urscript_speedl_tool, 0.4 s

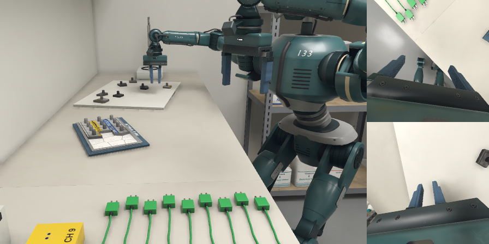R -132 310 1560, 0 99 -10, -100 -1 -3, 24. L 148 165 789, 0 100 0, -62 0 78, 110. Base. Camera 391, 0 31 95, 100 0 0

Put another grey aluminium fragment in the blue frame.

speedl(in_tool([-0.254, -0.079, -0.015, 0.00, -0.14, -0.06]), a=5) # right
rq_move(199) # right
speedl(in_tool([0.000, 0.000, 0.000, 0.00, 0.00, 0.00]), a=5) # left
rq_move(0) # left
set_base([0.000, 0.000, 0.000])
